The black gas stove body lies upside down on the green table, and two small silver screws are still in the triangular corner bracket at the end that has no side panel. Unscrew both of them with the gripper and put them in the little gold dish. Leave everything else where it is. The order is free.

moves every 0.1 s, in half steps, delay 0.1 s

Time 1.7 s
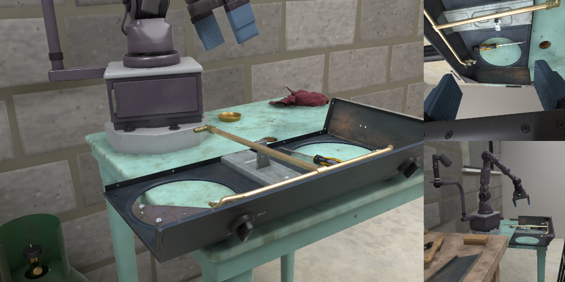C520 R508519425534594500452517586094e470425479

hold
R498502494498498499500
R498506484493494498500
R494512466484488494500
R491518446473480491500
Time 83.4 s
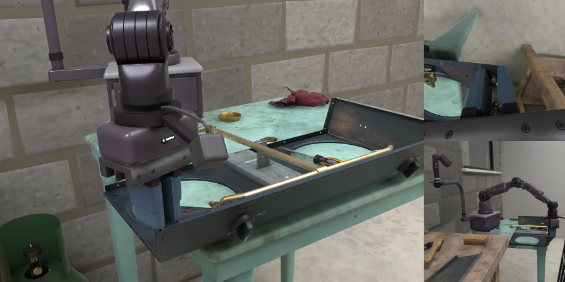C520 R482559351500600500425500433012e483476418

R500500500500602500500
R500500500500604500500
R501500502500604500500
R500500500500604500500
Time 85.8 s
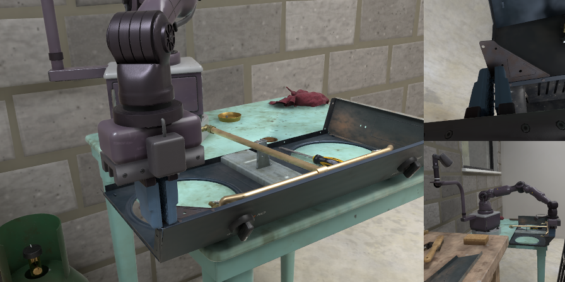C520 R482559351500600500584500555006e496484420

R500500500500396500500
R500500500500396500500
R500500500500396500500
R500500500500396500500
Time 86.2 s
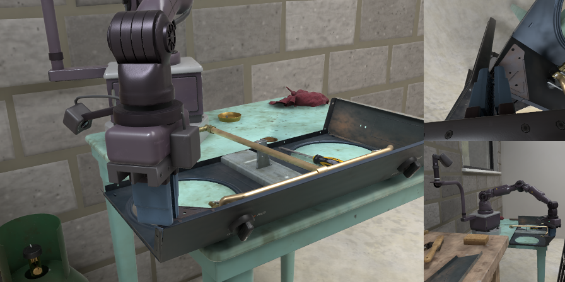C520 R482559351500600500522500598006e494482419

R500500500500396500500
R500500500500398500500e491494498
R500500500500398500500e491494498
R500500500500396500500e487492498
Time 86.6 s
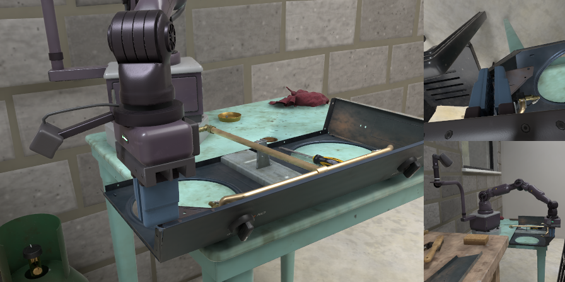C520 R482558351500600500446500584006e491480419

R500500500502396499500e484492496
R500500500502396499500e484492496
R500500500500396500500
R500500500500396500500
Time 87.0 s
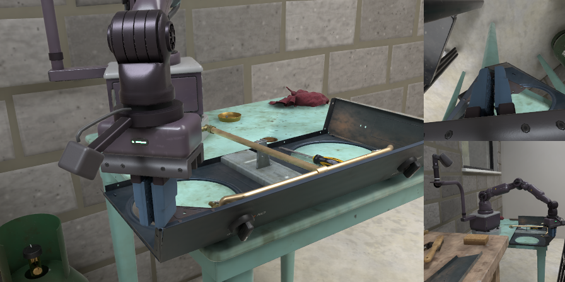C520 R482558351500600500402500520006e488478418

R500500500500396500500
R500500500500398500500
R500500500500398500500
R500500500500396500500
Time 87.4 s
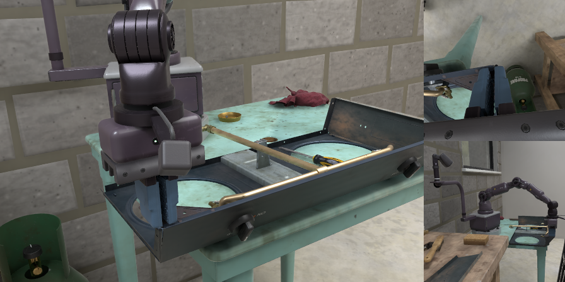C520 R482558351500600500417500444006e484476418

R500500500500396500500
R500500500500396500500e487498498
R500500500500396500500
R500500500500396500500
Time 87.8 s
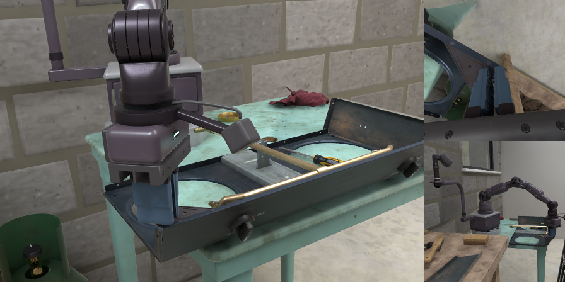C520 R482558351500600500483500402006e480475417

R500500500500398500500
R500498500500400500500
R500498500500408500500
R500498500500422500500
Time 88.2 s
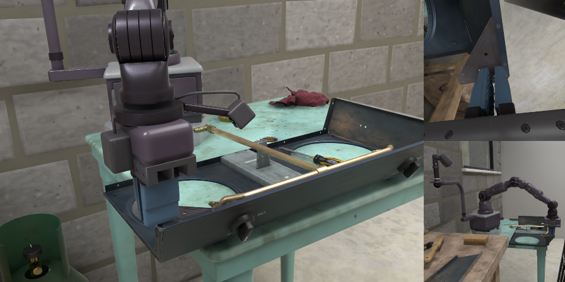C520 R482558351500600500564500423006e475474417

R500498500500444500500
R500500500500466500500
R500500500500484500500
hold
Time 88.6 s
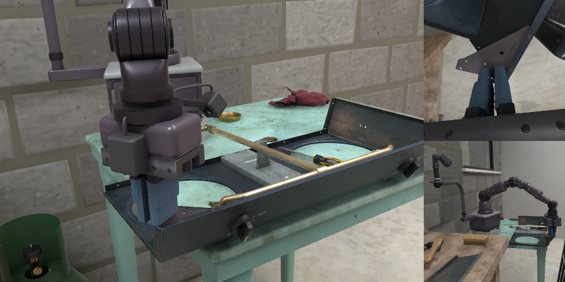C520 R482558351500600500587500451006e473474417

hold
R501490502
R504478505498500499500
R515468516488498495500
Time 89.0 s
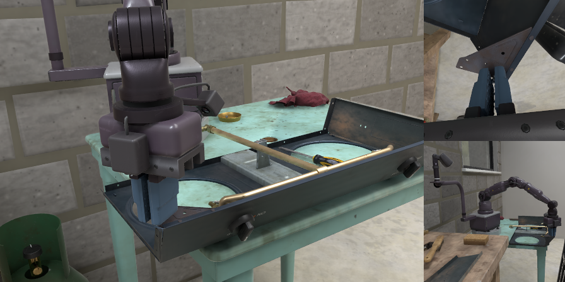C520 R482557351500600500588500453006e473474417

R528464532479496492500
R539464547468494488500
R547470561461492486500
R554476572462490482500
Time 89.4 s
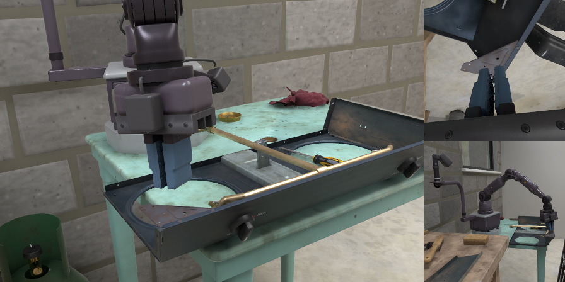C520 R488550357506598484589487457006e473458425

R560482579464488477500
R568486585473484477500
R575488589483480478500
R578492592496478478500
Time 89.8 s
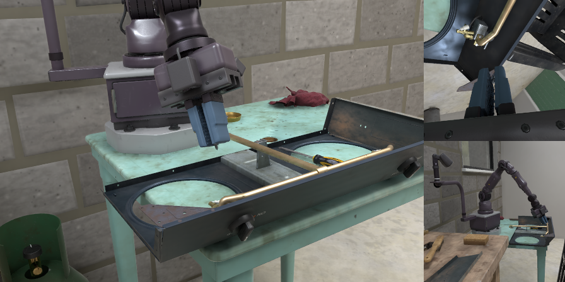C520 R501545374524588460589463472006e469444437

R581494593507476479500
R579496594514474484500
R576498597519472486500
R572500600522472490500
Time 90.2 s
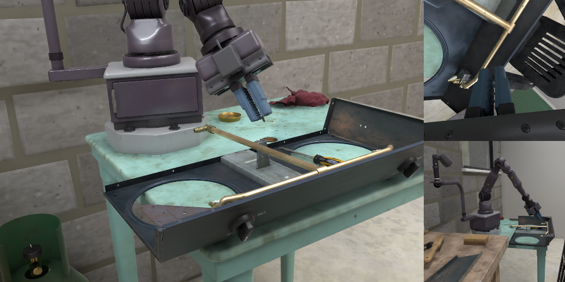C520 R518543395543584467586450487006e464441440

R567502602525474493500
R562504607526474495500
R557504611526474497500
R550504610525476501500
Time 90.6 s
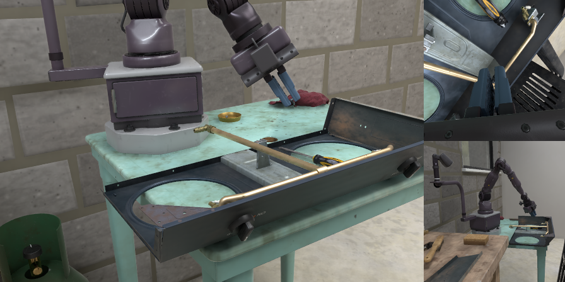C520 R533543418553585492585447495006e464443438

R543504613524478504500
R536506617524478505500
R528506619524478510500e551504502
R518508620522478512500e557500509
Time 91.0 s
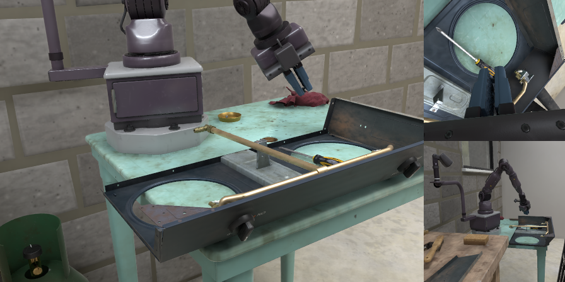C520 R543544444550585517586449501006e471444437

R511508618521478515500e557502511
R501510618520478517500
R489514620516478520500
R477518617514480521500
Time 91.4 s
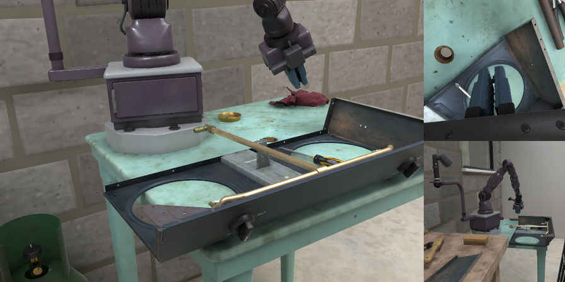C520 R545546474532586540592461510006e488445441

R467520611512480521500
R453526605509482524500
R443534598507482525500
R432540588505482524500
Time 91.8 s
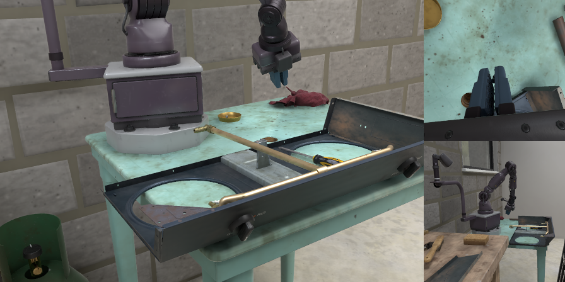C520 R538551496513586549595475519006e499447445

R426544577502484522500
R430544560500488521500
R435542543497490518500
R446536530496492514500
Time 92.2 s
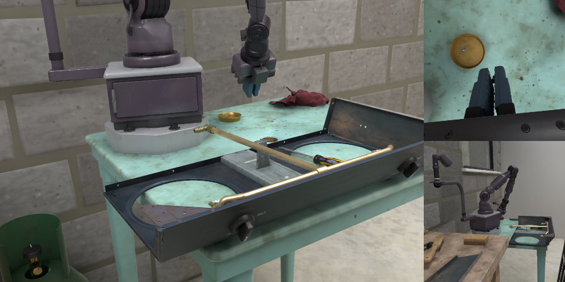C520 R522561513492586551595491530006e514454453

R457528518496494509500
R472520510498496507500
R483512505
R494506502
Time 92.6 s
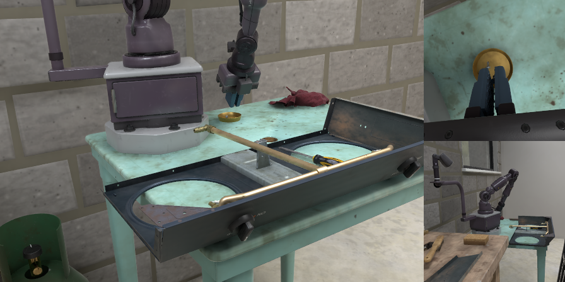C520 R512567518482586548594500535006e523459459

R498502501
hold
hold
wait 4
Re499506490
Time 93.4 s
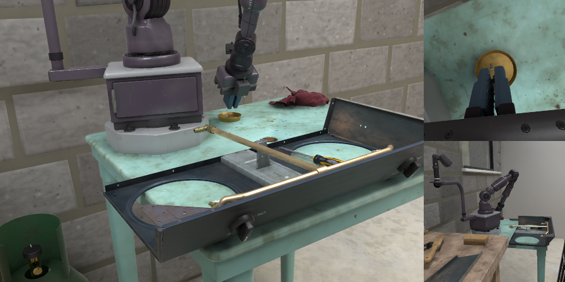C520 R511568518482586548594500535006e523460459

hold
hold
Re499506490
hold
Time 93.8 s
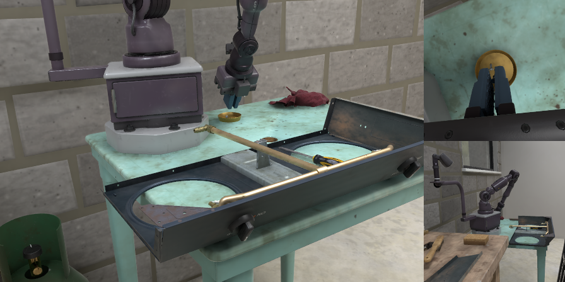C520 R511568518482586548594500535006e523461457

hold
R500500500e498508486
hold
Re497512482
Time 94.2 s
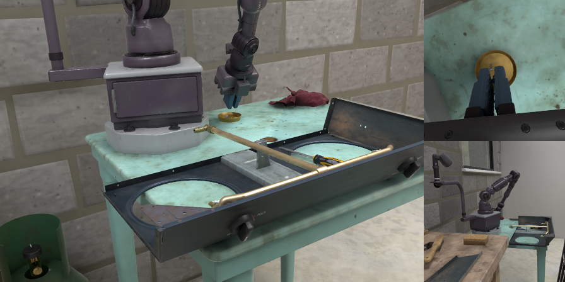C520 R511568518482586548594500535006e523462455

hold
Re493522469
Re491534453
R500504500496500499500e501516487
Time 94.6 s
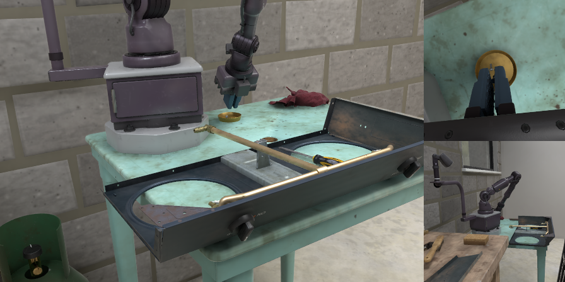C520 R511568518482586548594500535006e522465450

R499508502489498497500e517482543
R499512504482498495500e525476566
R498516507475500493500
R500520506476502490500
